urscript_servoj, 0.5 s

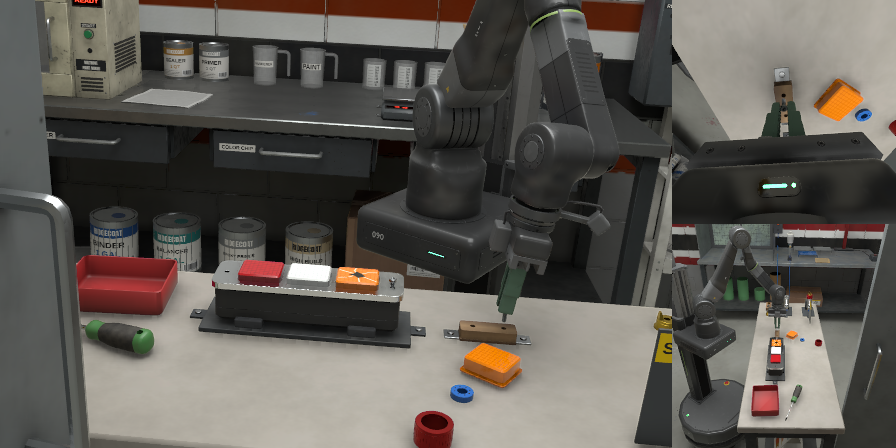R joints -55 40 103 -11 41 -59, 373 290 60, 8 -12 -99, 83 55 0, 10. Torso joints 527. Base. Camera 1318 695 546, -75 -56 -36, -62 79 5
servoj([-0.9652, 0.6945, 1.7915, -0.1993, 0.7181, -1.0359])
rq_move(233)
set_torso([0.527])
set_base([0.000, 0.000, 0.0000])

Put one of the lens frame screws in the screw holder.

servoj([-0.9634, 0.7134, 1.7949, -0.2049, 0.6961, -1.0307])
rq_move(238)
